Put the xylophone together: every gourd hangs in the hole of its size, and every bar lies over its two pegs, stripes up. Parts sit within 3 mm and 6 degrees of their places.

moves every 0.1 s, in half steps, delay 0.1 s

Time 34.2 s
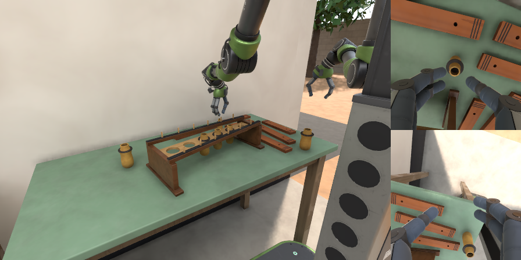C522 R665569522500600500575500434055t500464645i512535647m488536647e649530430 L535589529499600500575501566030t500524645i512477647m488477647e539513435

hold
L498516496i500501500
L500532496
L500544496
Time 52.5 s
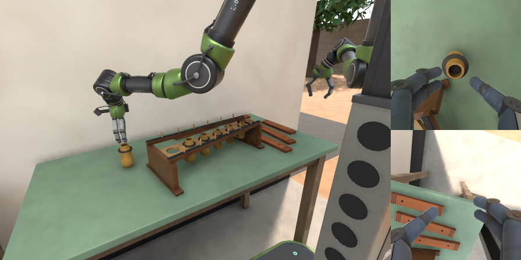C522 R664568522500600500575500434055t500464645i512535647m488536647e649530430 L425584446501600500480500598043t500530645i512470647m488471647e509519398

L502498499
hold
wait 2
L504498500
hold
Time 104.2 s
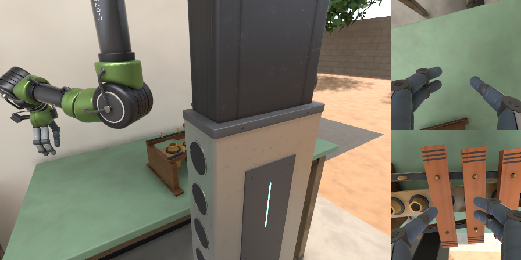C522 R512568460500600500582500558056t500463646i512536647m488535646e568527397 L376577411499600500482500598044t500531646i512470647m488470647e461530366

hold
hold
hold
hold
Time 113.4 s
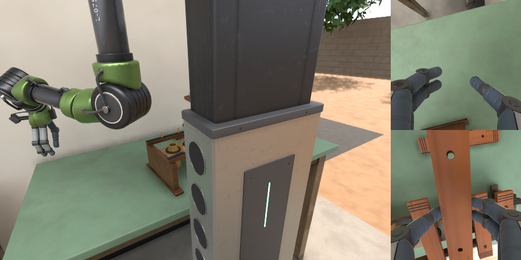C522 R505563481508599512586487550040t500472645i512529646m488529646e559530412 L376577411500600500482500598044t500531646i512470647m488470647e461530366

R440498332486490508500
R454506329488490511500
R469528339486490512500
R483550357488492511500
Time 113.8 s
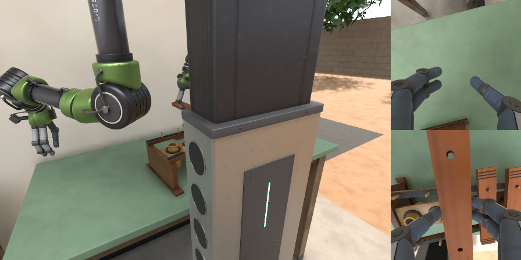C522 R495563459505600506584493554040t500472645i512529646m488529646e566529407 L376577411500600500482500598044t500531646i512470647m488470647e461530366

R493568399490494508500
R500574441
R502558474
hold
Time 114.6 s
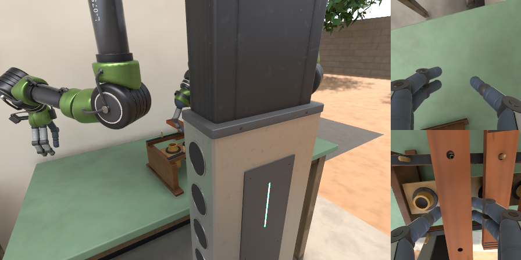C522 R493575439500600500582500558040t500472645i512529646m488529646e578526401 L376577411500600500482500598044t500531646i512470647m488470647e461530366

hold
hold
R502500499
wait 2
R504502498
R504504500502500499500
R504508500
R503512501502498499500
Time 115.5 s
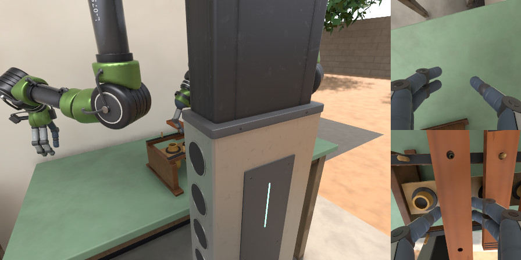C522 R493576439500600500582500558040t500472645i512529646m488529646e579526401 L376577411500600500482500598044t500531646i512470647m488470647e461530366

R502514499
R502514499
R502514499t500520494i500481495m500481495
R502514499
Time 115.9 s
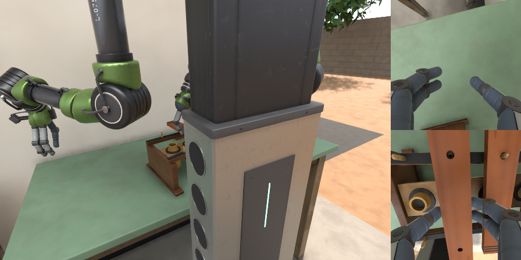C522 R493578440501600501581499558040t500472645i512529646m488529646e579526401 L376577411500600500482500598044t500531646i512470647m488470647e461530366

R502516499
R502516499
R502514499
R502514499
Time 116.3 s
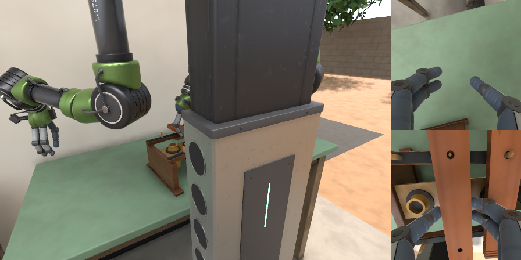C522 R493581440501600501581499558040t500472645i512529646m488529646e579526401 L376577411500600500482500598044t500531646i512470647m488470647e461530366

R502514499
R501512497
hold
hold
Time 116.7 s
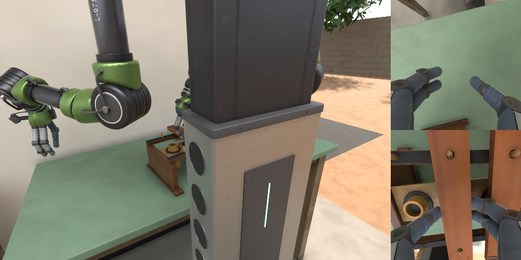C522 R493583440501600501581499558040t500472645i512529646m488529646e579526401 L376577411500600500482500598044t500531646i512470647m488470647e461530366

R502500499
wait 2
R502502499t500510498i500491498m500490498
Rt500501500i500499500m500499500
Rt500499500i500501500m500501500
R502498499t500498500i500503500m500503500
R501470502500502500500t500497500i500504500m500504500
R500436512500504500500t500494500i500506500m500506500
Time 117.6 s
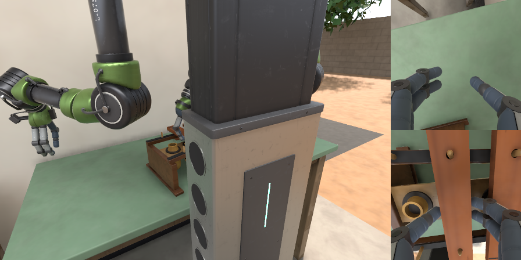C522 R493584439501600501581499559045t500469645i512531647m488531647e579526401 L376577411500600500482500598044t500531646i512470647m488470647e461530366

R494412547500518500500i500504500m500504500
R487410589500532500500
R480436634500550500500
R477470663500562500500
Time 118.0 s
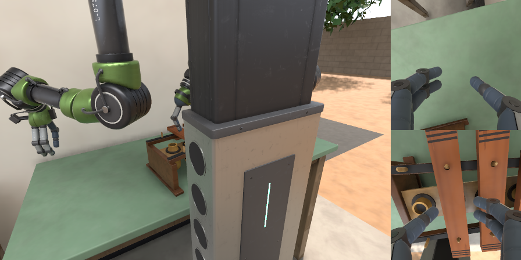C522 R492573445501600501585499553055t500464645i512535647m488535647e575527402 L376577411500600500482500598044t500531646i512470647m488470647e461530366

R480504680500570500500
R485528686500574500500
R494548685503578501500
R501560682503580501500
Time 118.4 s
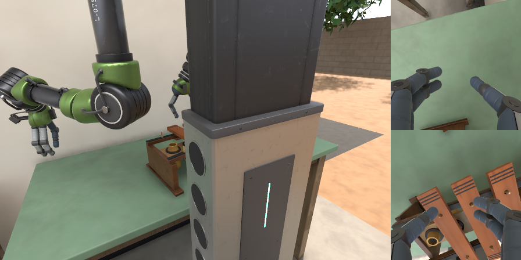C522 R488572474501600499599499516055t500463645i512536647m488535647e559530414 L376578411500600500482500598044t500531646i512470647m488470647e461530366

R510572677503584501500
R517582673503586501500
R527594666503588501500
R534600659503590501500
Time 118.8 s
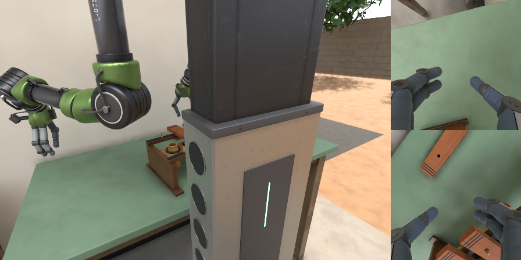C522 R489581498501600499597499478055t500463645i512536647m488536647e553529423 L376577411500600500482500598044t500531646i512470647m488470647e461530366

R544606647503590501500
R551604634503586501500
R550592607503574501500
R544572581504560500500
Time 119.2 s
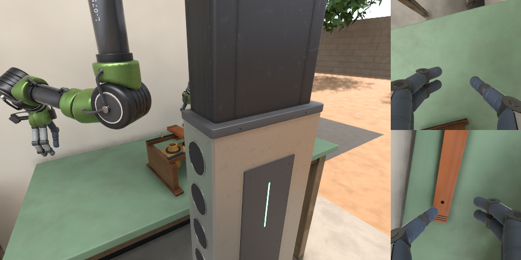C522 R496598525500600498573499432055t500463645i512536647m488536647e546526439 L376577411500600500482500598044t500531646i512470647m488470647e461530366

R530546547504538498500
hold
R508510507502508499500
hold
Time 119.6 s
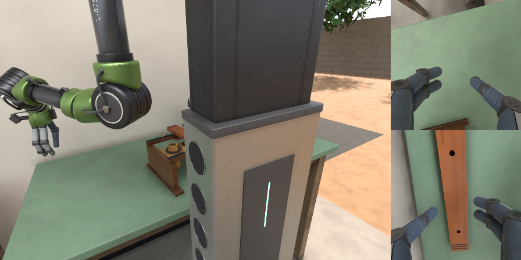C522 R500606533500600499557499418055t500463645i512536647m488536647e545525443 L376577411500600500482500598044t500531646i512470647m488470647e461530366

R502500499
hold
R501502497
R501516497
R503532496
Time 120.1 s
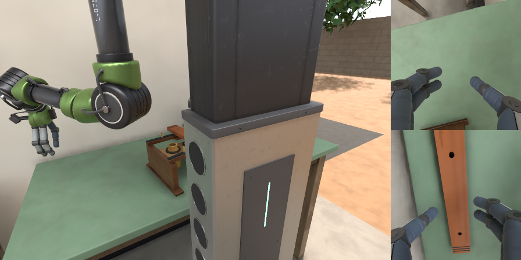C522 R500606533500600500556500417055t500463645i512536647m488536647e545525443 L376577411500600500482500598044t500531646i512470647m488470647e461530366

R501544497
R502546499
R502540499
R502532499
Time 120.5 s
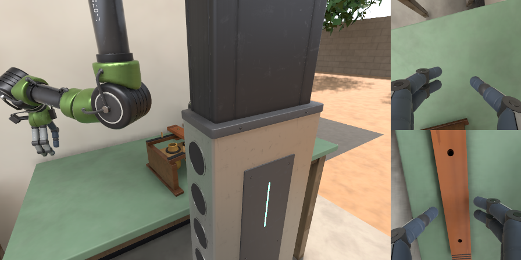C522 R500612533500600500556500417055t500463645i512536647m488536647e544524445 L376577411500600500482500598044t500531646i512470647m488470647e461530366

R502520499
hold
hold
hold
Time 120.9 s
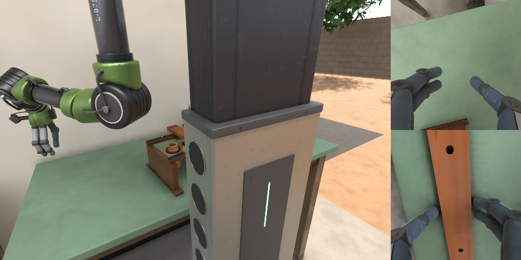C522 R500616533500600500556500417055t500463645i512536647m488536647e543523447 L376577411500600500482500598044t500531646i512470647m488470647e461530366

hold
Rt500504500i500496500m500496500
R501500497t500505500i500495500m500495500
Ri500495500m500495500
Rt500505500i500495500m500495500
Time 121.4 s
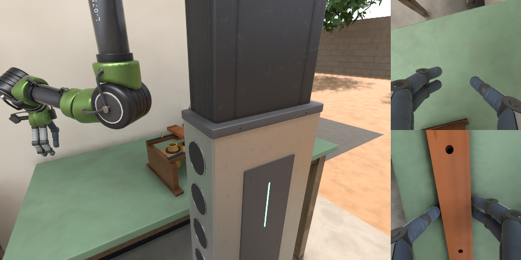C522 R500616533500600500556500417047t500467645i512532647m488532647e543523447 L376577411500600500482500598044t500531646i512470647m488470647e461530366

R502500499t500505500i500495500m500495500
Rt500505500i500495500m500499500
Rt500504499i500497499m500497499
Rt500512497i500490498m500490498
Rt500519494i500484496m500484496
R502496499t500521493i500483495m500483495
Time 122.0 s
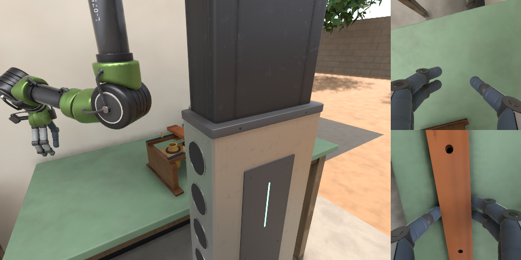C522 R500616533500600500556499417041t500471645i512529647m488529647e543523448 L376577411500600500482500598044t500531646i512470647m488470647e461530366

R502474499t500521493i500482495m500482495
R501446497
R500404496503498501500
R499370489501496502500
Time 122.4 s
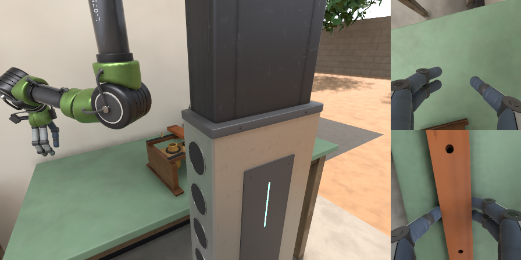C522 R500614533500600500556500417040t500472645i512529646m488529646e543524446 L376577411500600500482500598044t500531646i512470647m488470647e461530366

R496346475500490500500
R493336454500480500500
R485346419500466500500
R479366386500452500500
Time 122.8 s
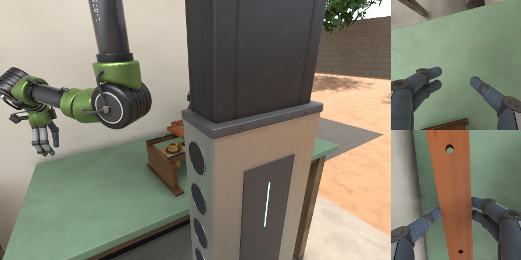C522 R500593530500600500560500420040t500472645i512529646m488529646e547526438 L376577411500600500482500598044t500531646i512470647m488470647e461530366

R471396354500438500500
R466422334499428498500
R462448322497422499500
R461464316497418499500
